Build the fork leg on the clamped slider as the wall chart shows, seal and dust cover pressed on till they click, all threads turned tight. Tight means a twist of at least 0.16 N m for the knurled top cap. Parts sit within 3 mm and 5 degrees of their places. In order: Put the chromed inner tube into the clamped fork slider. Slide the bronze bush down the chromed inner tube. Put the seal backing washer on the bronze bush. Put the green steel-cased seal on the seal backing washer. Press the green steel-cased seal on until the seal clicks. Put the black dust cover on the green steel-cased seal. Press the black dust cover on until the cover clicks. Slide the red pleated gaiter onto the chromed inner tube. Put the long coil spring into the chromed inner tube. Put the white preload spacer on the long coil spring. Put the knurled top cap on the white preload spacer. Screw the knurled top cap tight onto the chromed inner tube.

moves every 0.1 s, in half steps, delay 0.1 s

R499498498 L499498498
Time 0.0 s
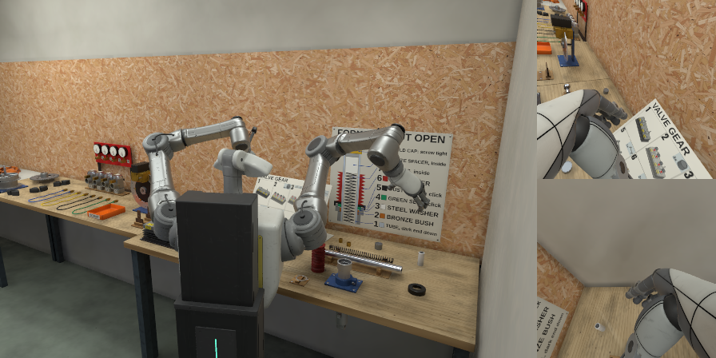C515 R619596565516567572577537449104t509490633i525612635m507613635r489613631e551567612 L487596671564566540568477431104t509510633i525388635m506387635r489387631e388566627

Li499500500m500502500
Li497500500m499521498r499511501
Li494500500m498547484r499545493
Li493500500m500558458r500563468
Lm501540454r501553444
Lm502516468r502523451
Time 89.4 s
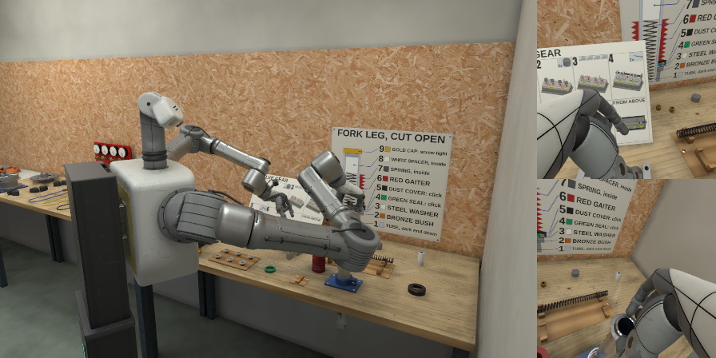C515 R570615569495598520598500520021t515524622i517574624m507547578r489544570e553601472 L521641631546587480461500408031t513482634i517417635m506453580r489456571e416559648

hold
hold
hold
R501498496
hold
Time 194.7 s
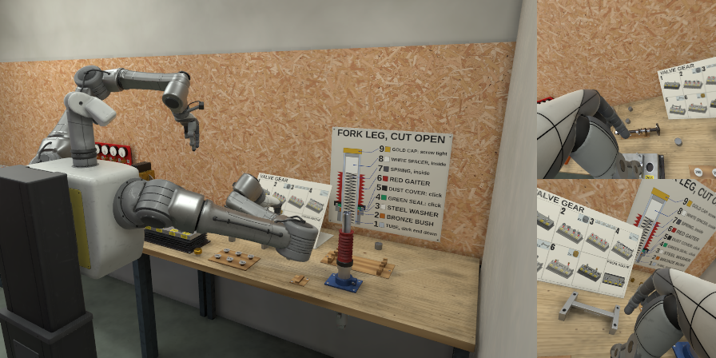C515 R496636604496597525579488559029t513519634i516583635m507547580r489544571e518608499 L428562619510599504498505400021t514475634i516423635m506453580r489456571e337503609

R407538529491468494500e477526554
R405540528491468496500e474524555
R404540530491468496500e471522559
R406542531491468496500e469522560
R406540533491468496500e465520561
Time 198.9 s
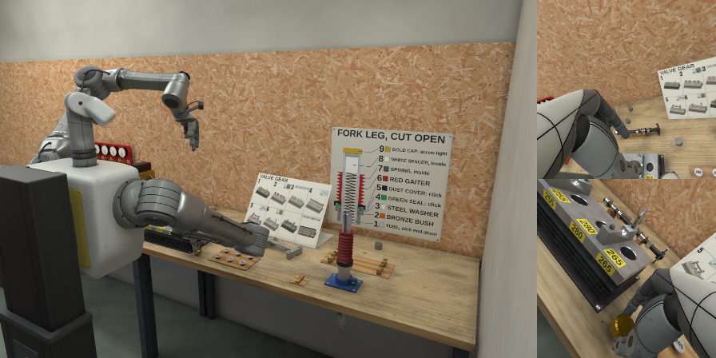C515 R423677627500600500517500599017t515528635i517575636m507547580r489544571e485628543 L428562619511599504498504400021t514475634i516423635m506453580r489456571e337503609

Rt501513497i501487497m500500497r500500498
Rt502521493i503479493r500500497
Rt502523492i503478493m500500496r500500497
Rt502524493i503477493m500500497r500500497
Rt502523493m500500497r500500497
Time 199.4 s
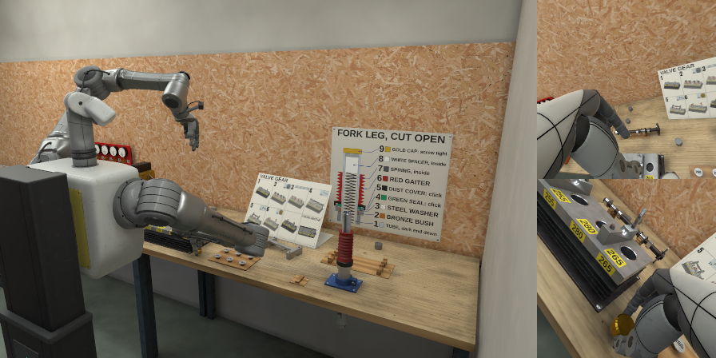C515 R423677627500600500517500599014t515530634i517573635m507547576r489544568e485628543 L428562619511599504498504400021t514475634i516423635m506453580r489456571e337503609

Rt502523493m500500497r500500497
Rt502523493m500500497r500501497
Rt502523493m500500497r500501497
Rt502523493m500500497r500501497
R500494498t502523493m500500497r500501497
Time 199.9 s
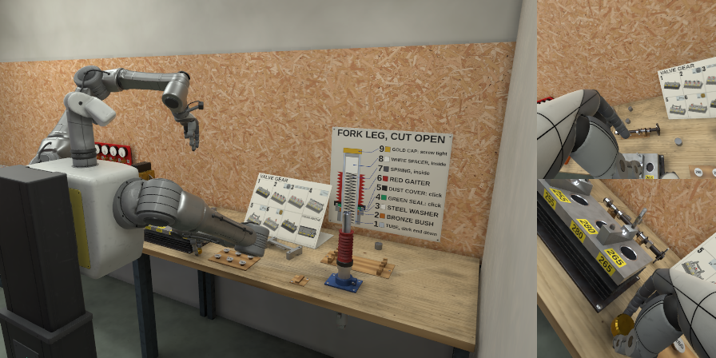C515 R423677627500600500517500599014t515530634i516574635m507547571r489545563e485628543 L428562619511599504498504400021t514475634i516423635m506453580r489456571e337503609

R500476498t502523493m500501497
R502456499t502523493r500501499
R512438495t502523493m500501499
R525428492500502500500t501523493
R544426488500504500500t501523493e539458493
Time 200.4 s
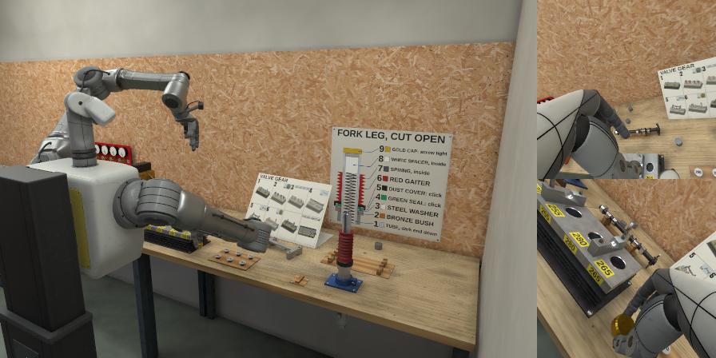C515 R425667627500600500517500599014t515530634i516574635m507548568r489546560e487625544 L428562619511599504498504400021t514475634i516423635m506453580r489456571e337503609

R557430485500506500500t501523493e547456483
R561436484500508500500t501523493e546458478
R560440484500508500500t501523493
R551446486498506500500t501523493
R542454490498504500500t501523493
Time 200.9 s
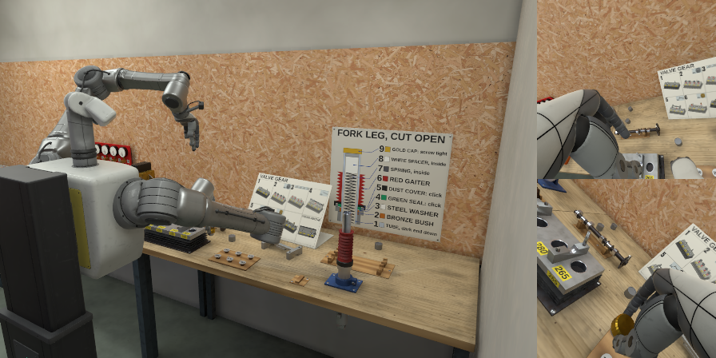C515 R440650623500600501523499597014t515530634i516574635m507548568r489546560e499615539 L428562619511599504498504400021t514475634i516423635m506453580r489456571e337503609

R531464491500504500500t501523493
R522474493t501523493
R512484495t501523493
Rt501523493
R498498500t500523493
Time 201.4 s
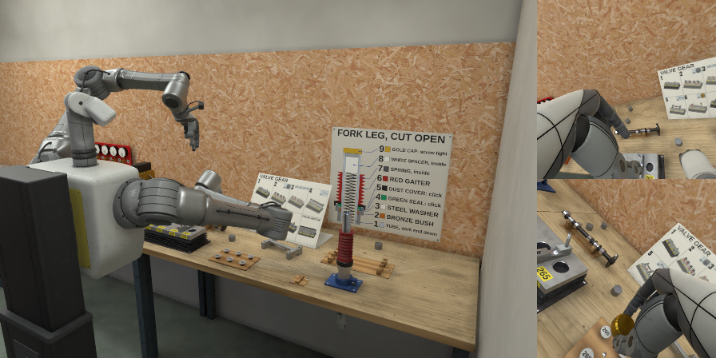C515 R447643621500600500525500597014t515530634i516574635m507548568r489546560e504609535 L428562619510599504498504400021t514475634i516423635m506453580r489456571e337503609

Rt500523493
Rt500523493
Rt500523493
Rt500523493 B501497498
Rt500523493 B505489493
Rt500523493 B510478486
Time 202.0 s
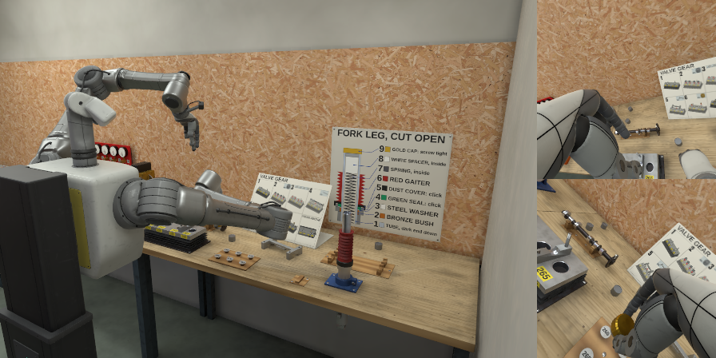C515 R447643621500600500525500597015t515530634i516574635m507548568r489546560e504609535 L428562619511599504498504400021t514475634i516423635m506453580r489456571e338503609

Rt500523493 B516466478
Rt500523493 B520456471
Rt500523493 B523448466
Rt500523493 B525443463
Rt499523493i504477493 B526441462
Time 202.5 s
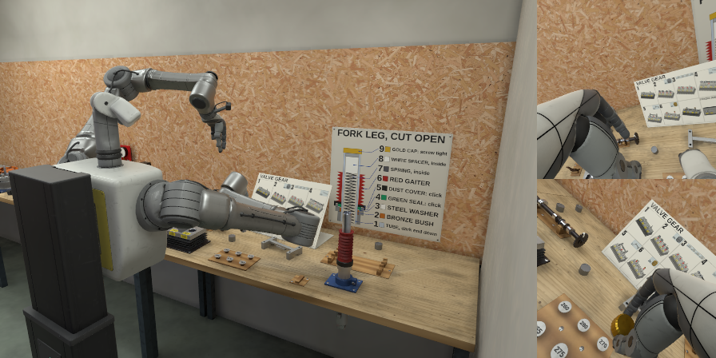C515 R479644612500600500534500594015t515530634i516574635m507548568r489546560e528609521 L460563611511599503489504401021t514475634i516423635m506453580r489456571e369503609

Rt499523493 B525442462
Rt499523493 B524445464
Rt499523493 B522451467
Rt499523493 B519459472
Rt499523493 B514468479
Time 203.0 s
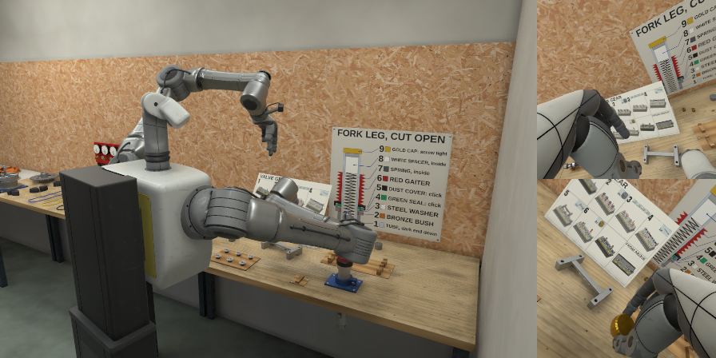C515 R526644591499600500546500589014t515530634i517574635m507548568r489546560e562609495 L507562593511599502476505403021t514475634i516423635m506453580r489456571e416503604

Rt499523493 B509479487
Rt499523493 B504491494
Rt499523493
Rt499523493
Rt499523493
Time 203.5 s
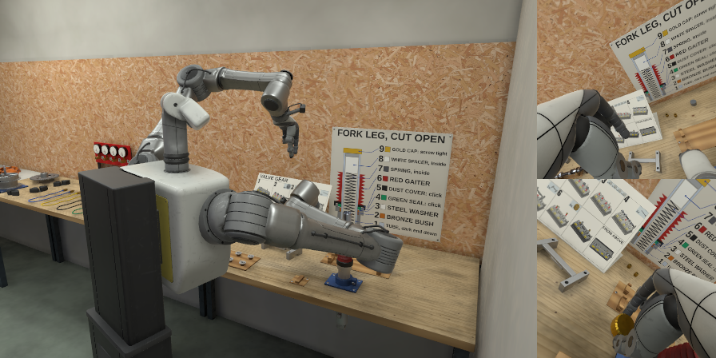C515 R540643583500600500550500587014t515530634i517574635m507548568r489546560e572609485 L521562585511599501472505404021t514475634i516423635m506453580r489456571e431503600

Rt499523493
Rt499523493
Rt499523493
Rt499523493
Rt499523493
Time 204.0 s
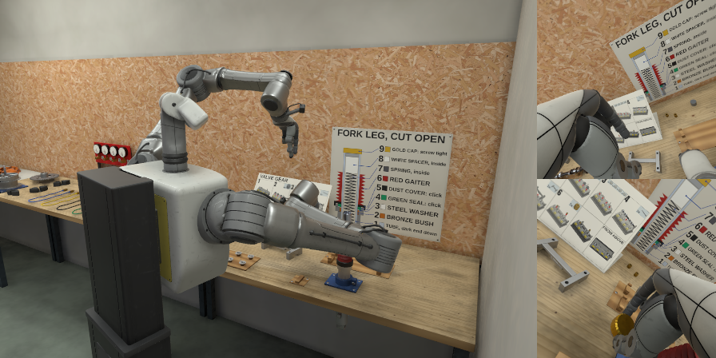C515 R540644583500600500550500587014t515530634i517574635m507548568r489546560e572609485 L522562586511599501472504404021t514475634i516423635m506453580r489456571e432503600

Rt499523493
Rt499523493
Rt499523493 L502504499499502498500t499503500i500496500
Rt499523493 L511512498494506492500t499506500i500494500
Rt499523493 L519522498489512485500t499505500
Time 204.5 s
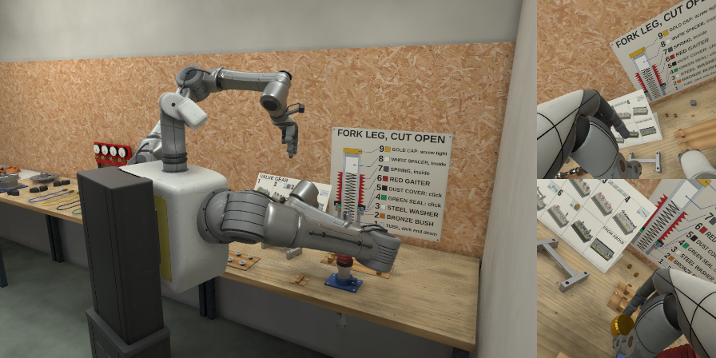C515 R540643583500600500550500587014t515530634i517574635m507548568r489546560e572609485 L522563586512599501471504404022t514476634i516423635m506453580r489456571e432503601

Rt499523493 L525530500484516480500
Rt499523493 L531538501481518477500
Rt499523493 L533544500479520476500
Rt499523493 L535546500479520476500
Rt499523493 L533548500481520475500
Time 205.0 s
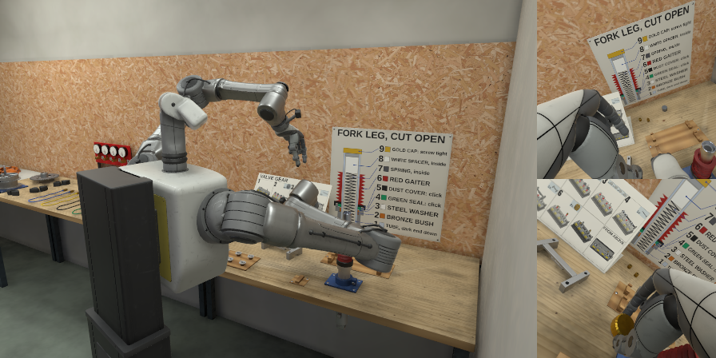C515 R540643583500600500550500587014t515530634i517574635m507548568r489546560e572609485 L530572585527595484458497409029t513481634i516418635m506453580r489456571e429513610

Rt499523493 L535550498479520474500
Rt499523493 L533552500479520474500
Rt499523493 L535554500479520474500e494568540
Rt499523493 L535556500479520474500
Rt499523493 L535558500479520474500
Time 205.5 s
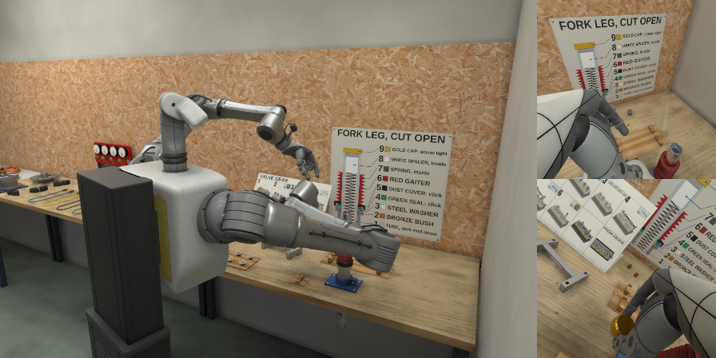C515 R540643583500600500550500587014t515530634i517574635m507548568r489546560e572609485 L540585584541583461441492420029t513481634i516418635m506453580r489456571e428529621

Rt499523493 L535560500479520474500
Rt499523493 L535564500479520474500
Rt499523493 L537568499479520474500
Rt499523493 L538570497479520474500
Rt499523493 L538570497479518474500
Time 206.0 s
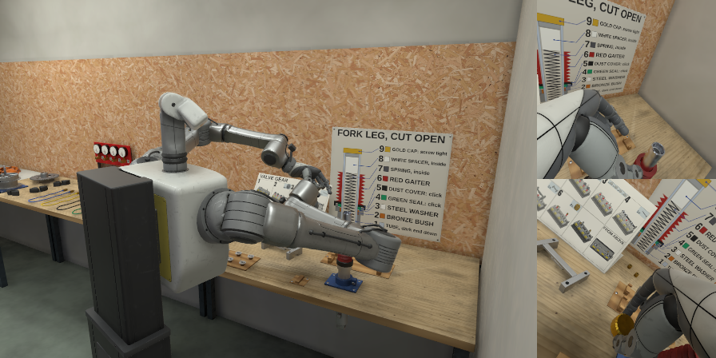C515 R540643583500600500550500587014t515530634i517574635m507548568r489546560e572609485 L551601583547564439425493434029t513481634i516417635m506453580r489456571e429551629

Rt499523493 L535566498483516477500
Rt499523493 L531560501484514480500
Rt499523493 L524548502486510482500
Rt499523493 L516536502489508485500
Rt499523493 L509526498492506490500
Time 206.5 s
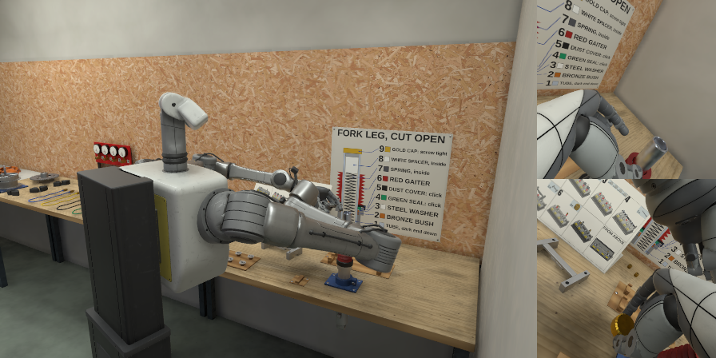C515 R540644583500600500550500587014t515530634i517574635m507548568r489546560e572610485 L560616583546545424415498447028t514480634i516417635m506453580r489456571e432590630

Rt499523493
R499478496500498500500t499523493 Lt499505500
R497454489500494500500t499523493 Lt499506500
R494428482500488500500t499523493 Lt499508500
R493402478502484500500t502523493 Lt498510500
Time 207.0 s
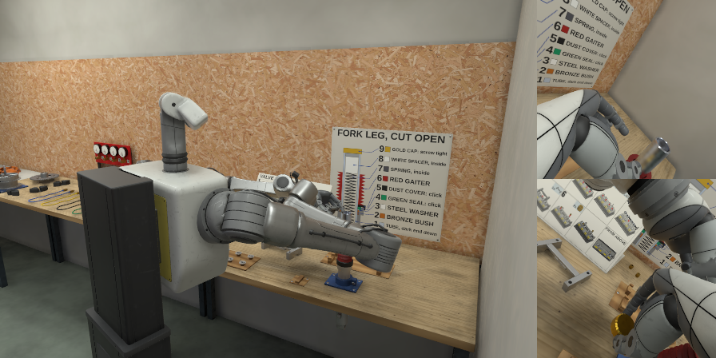C515 R538642582500600500548500588014t515530634i517574635m507548568r489546560e573609485 L562618583546540421414499449023t514475634i516417635m506453580r489456571e432601628

R494380474502482499500t502523493 L491518494503500497500t498514501
R494376472500482500500t502523493 L491516487t497520501
R487390468497480503500t502523493e522420487 Lt498511500
R486394466497480503500t502523493 Lt500499500
R486394464500480502500t502523493 Lt501494500
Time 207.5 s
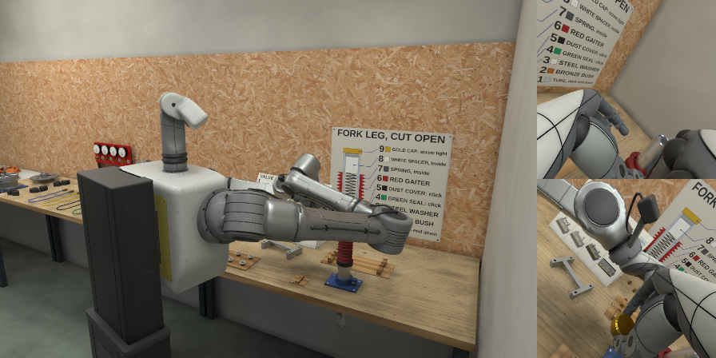C515 R536616575501600501533499594014t515530634i517574635m507548568r489546560e578592482 L561619583546541421414499449036t512488634i516417635m506453580r489456571e431602627

R485394461500480502500t502523493 Lt501493500
R485394459500480500500t502523493
R486396455498482500500t502523493
R489400452498482501500t502523493
R492402447498482501500t502523493
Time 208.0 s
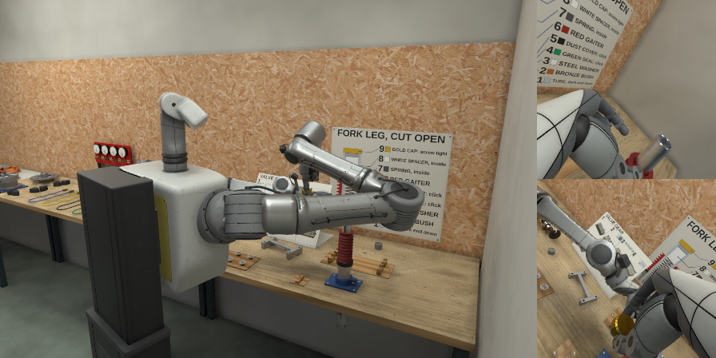C515 R532589565500600501516499599014t515530634i517573635m507548568r489546560e581574477 L561619582547541421414500449030t513482634i516417635m506453580r489456571e431602627

R497406437500484500500t502523493 L499498498
R503412429500484500500t502523493
R520428427t502523493
R542450430498500501500t502523493
R562488449498512501500t502523493
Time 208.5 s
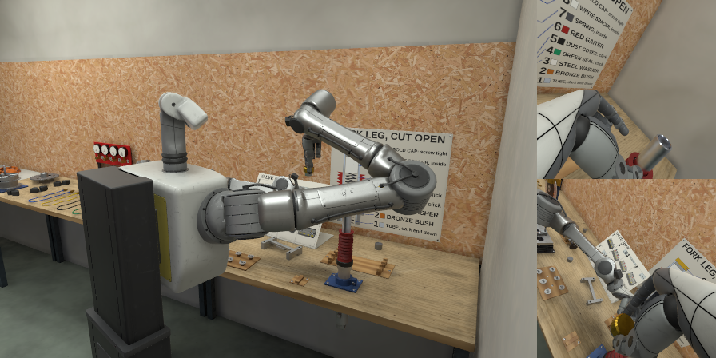C515 R533567549500600501502499600014t515530634i517573635m507548568r489546560e582560463 L561619582547541421414500449030t513481634i516417635m506453580r489456571e431602627

R573530481500522502500t502523493
R573560512500530500500t502523493
R567574529498534500500t502523493
R561578537499536498500t502523493
R558576539500538498500t502523493
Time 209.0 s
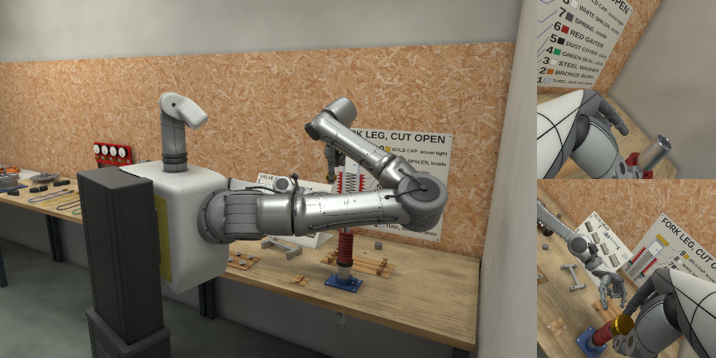C515 R552576545499600500523500597014t515530634i517574635m507548568r489546560e582566450 L561620582547541422414500449030t513481634i516417635m506453580r489456571e431602627

R560570539500536498500t502523493
R564566540500534498500t502523493
R562556540500532498500t502523493
R557542536500528498500t502523493
R551528529500524498500t502523493
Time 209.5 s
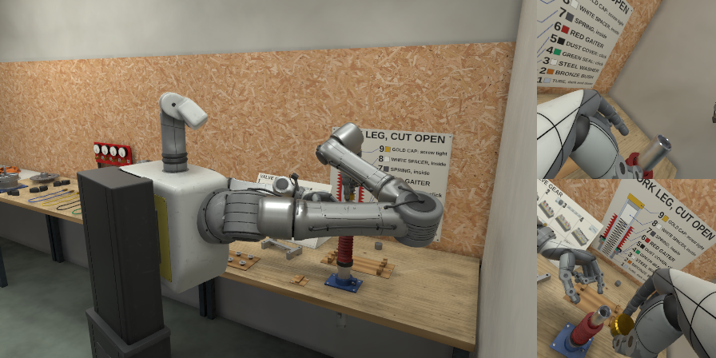C515 R569594556499600500552501585014t515530634i517574635m507548568r489546560e583577455 L561620582547541422414500449030t513481634i516417635m506453580r489456571e431602627

R540516522500518498500t502523493
R526508512500512498500t502523493
Rt502523493
R500498500t502523493
R496496499502500499500t502523493
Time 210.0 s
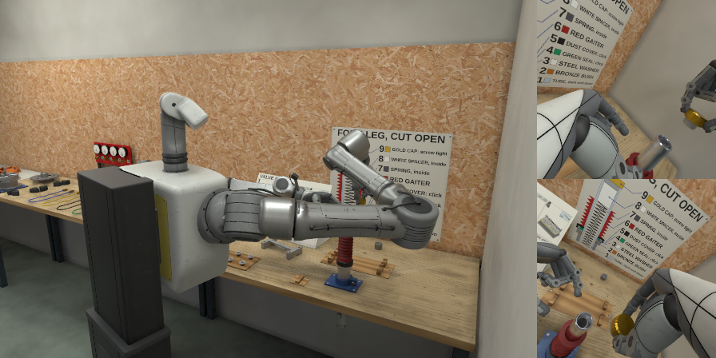C515 R579599561499600499563501577014t515530634i517574635m507548568r489546560e583579460 L561620582547541422414500449030t513481634i516417635m506453580r489456571e431602627

Rt502523493
Rt502523493
Rt502523493
Rt502523493
R498498500t502523493 L499498498
Rt502523493
Rt502523493 L499496498
Rt502523493
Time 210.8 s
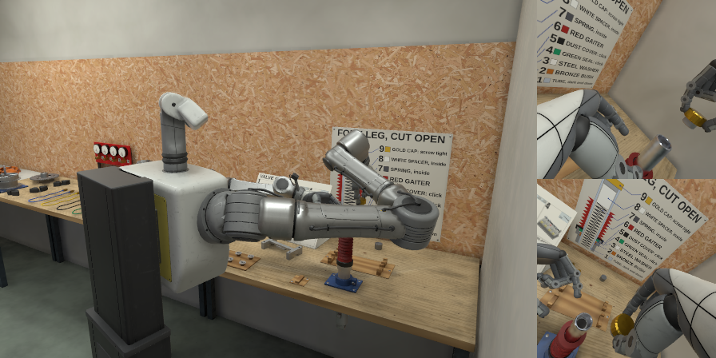C515 R579599561500600500563500577014t515530634i517574635m507548568r489546560e583580459 L561620582547541421414500449030t513481634i516417635m506453580r489456571e432602627

Rt502523493
R494498501t502523493
R483502512t502523493
R470506523t502523493
R462512530t502523493
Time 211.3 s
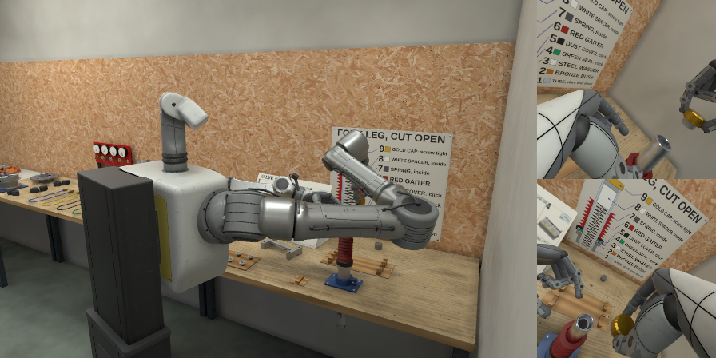C515 R577599562500600501563500577014t515530634i517574635m507548568r489546560e583580461 L562619582547541422414500449030t513481634i516417635m506453580r489456571e432602627

R460514529t502523493
R468518523t502523493
R478522513t502523493
R488520505t502523493
R496516501t502523493
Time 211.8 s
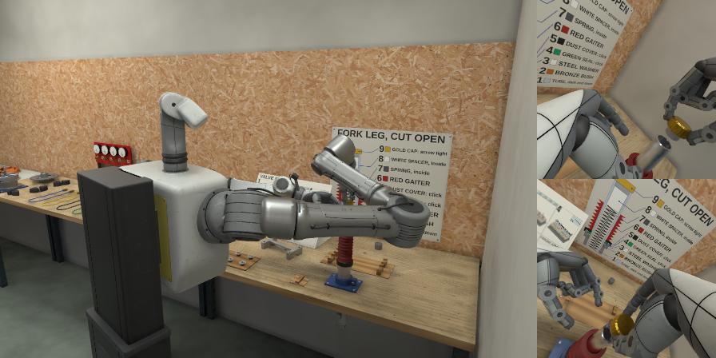C515 R569604569500600500564500577014t515530634i517574635m507548568r489546560e582584469 L561619582547541421414500449030t513481634i516417635m506453580r489456571e432602627

R499514498t502523493
R499514498t502523493
Rt502523493
R498500500t502523493
Rt502523493
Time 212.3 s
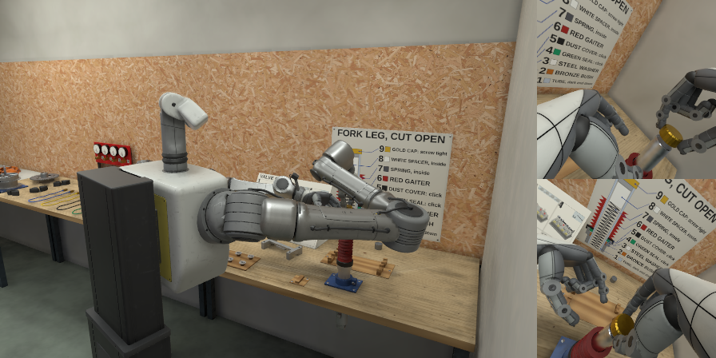C515 R569608569500600500563500577014t515530634i517574635m507548568r489546560e582586469 L561619582547541422414500449030t513481634i516417635m506453580r489456571e432602627

Rt502523493
R498498500t502522493i502478493 L499498496
R498502501t502521493i502479493 L506500483
R500504502499508498500t502521494i503480494 L516502469
R500502500498544500500t502520494 L520502462
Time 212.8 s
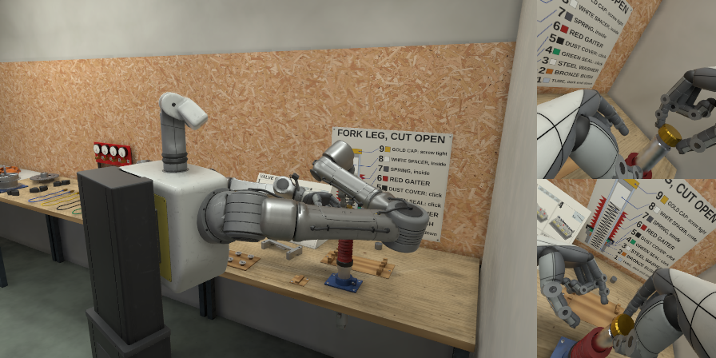C515 R569608569500600500563500577015t515530634i516573635m507548568r489546560e582586469 L562620581547541422414500449030t513481634i516417635m506453580r489456571e433602627

R496500499500584500500t502520494e489468569 L520502460
R496502501500606500500t502520494i502481494e489420580 L520506462
R496500501498610500500t502520494e482394582 L519508463e520496493
R498500500498612500500t502519495i502481495e471388584 L516510469e531488491
R499500498499612498500t501519494e460378581 L512506476
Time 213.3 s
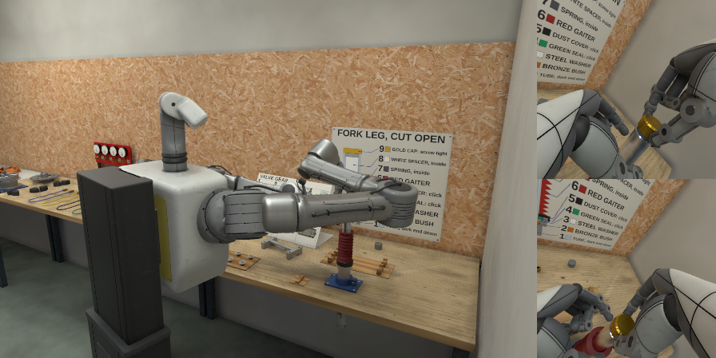C515 R569609569499600500599501517015t515530634i517574635m507548568r489546560e579573484 L568622571547541421414500449030t513481634i516417635m506453580r489456571e441598625

R499500496499612498500t502519494e450384578 L506504485
R497500495498606500500t501519495e445404573 L499500494
R497498497498582500500t501519495e453434557
R497498497498556500500t501519495e466460539
R497498495500542500500t501519495e474474531
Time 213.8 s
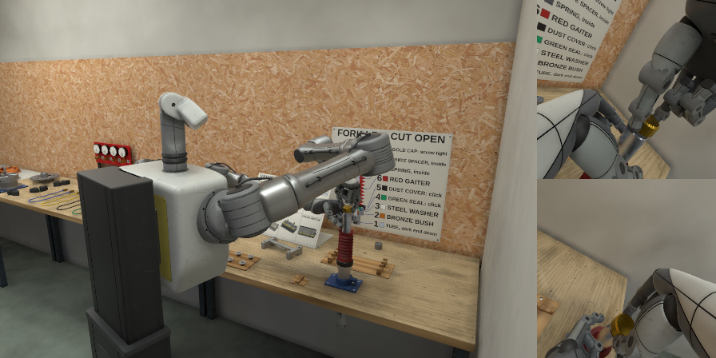C515 R569609569501600500572500431015t515530634i517574635m507548568r489546560e568546501 L570623568547541421414500449030t513481634i516417635m506453580r489456571e444594624

R495502497500538502500t501519495e461452534
R495502497500538502500t501519495i502482495e429410545
R495502497498546500500t501519495e397396559
R495500495498562500500t501519495e373418580
R497500495500574500500t501520494e371456590
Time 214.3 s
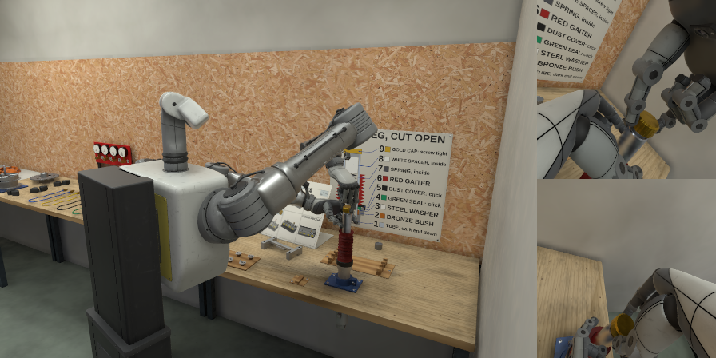C515 R569609569500600499540499408015t515530634i517573635m507548568r489546560e553527511 L570623568547541421414500449030t513481634i516417635m506453580r489456571e444594624

R499498498502556499500t502520494e411488569
R496498499502526499500t502520494
R497498495500506500500t501520494
Rt501520494
Rt501520494
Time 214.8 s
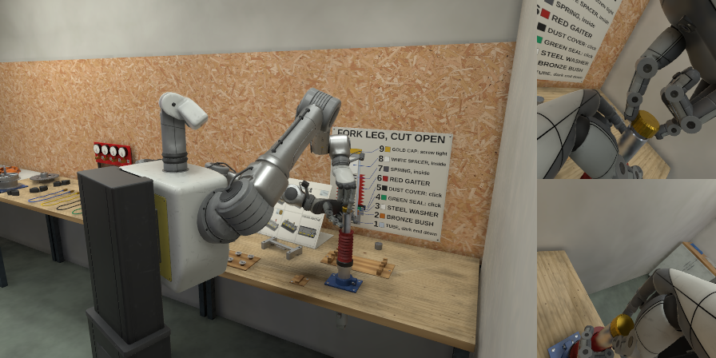C515 R569609569501600500501500400015t515529634i517573635m507548568r489546560e534520523 L570623568547541421414500449030t513481634i516417635m506453580r489456571e444594624

Rt501520494
Rt501520494
Rt501520494 L498496493
Rt501520494
Rt501520494
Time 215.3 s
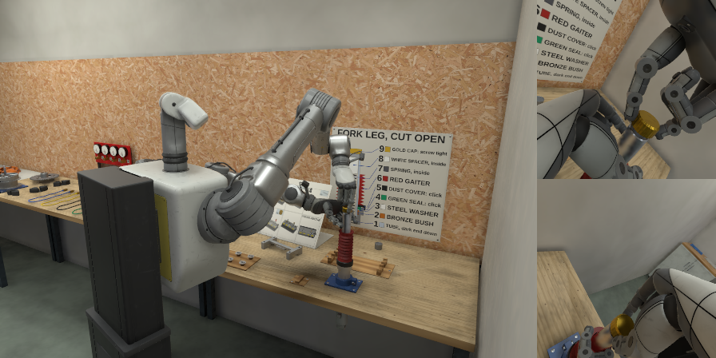C515 R569609569501600500502500400015t515529634i517573635m507548568r489546560e534520523 L570623568547541421414500449030t513481634i516417635m506453580r489456571e444594624

Rt501520494
Rt501520494
Rt501513497i502488497 Li500502500
Rt500503499i500497499 L499498496t500497500i500505500
Rt500499500i500501500 L499498494
L500500492t501496500i500505500
R497500497500486500500t500499500i500501500 L500500492t501496500i500505500
R499500498500446500500i500501500e512490482 L500500492t501496500i500505500
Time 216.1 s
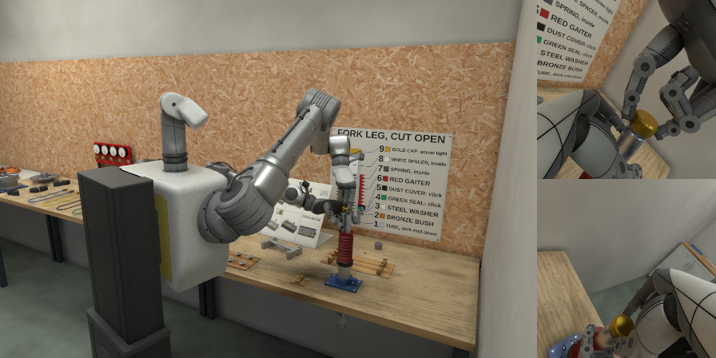C515 R569609569500600500502500400018t515527634i517574635m507548568r489546560e534520523 L570623568547541421414500449025t514478634i516422635m506453580r489456571e445593624

R500498498500408500500t500497500i500504500 Lt501496500i500505500
R501498496500392500500t499496500 L500498492t501496500i500505500
R499496498500390500500m500500501r500499501 L500498492t501496500i500505500
R498498500500388500500i499500500m500499506r500498505 L500500492t501496500i500505500
R499500498500388500500m500498508r500497507e571492412 L502500492t501496500i500505500
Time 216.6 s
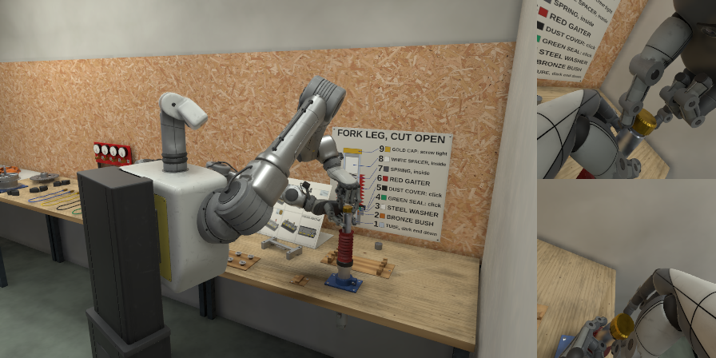C515 R569609569500600499570499429024t514524634i517578635m507548568r489546561e536511513 L570623567547541421414500449015t515472634i517429636m506453580r489456571e446593624

R499500498502390500500m500499508r500498507e604518395 L502500490t501496500i500506500
R503500497501390502500m500500506r500500505e603532389 Lt501496500i500501500
R500498498501390502500m500500502r500500503 L502500490t501496500
R497498497502390500500m500501502r500500502e578542391 Lt501496500
R496498499504388501500m500501502e576554391 Lt500498499i500505499
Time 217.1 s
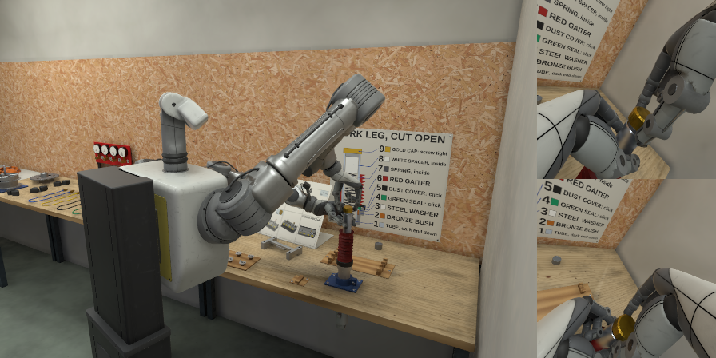C515 R569609569500600498598500521023t514523634i516578635m507546578r489544570e556512488 L571624566547541422414500449007t516467634i517434636m506454578r489456571e446593624

R500500498503388503500r500500501 Lt500494498i501510497m500500499r500500498
R503498497501390502500 Lt500492498i501511497m501500497r500500497
R499498496501396502500e511510453 Lt500491498m501500497r500500497
R497496497501414502500 Lt501491497i501506498m500500497r500500497
R498494500504432501500e491488504 L495496495t501492498m500500497r500500497
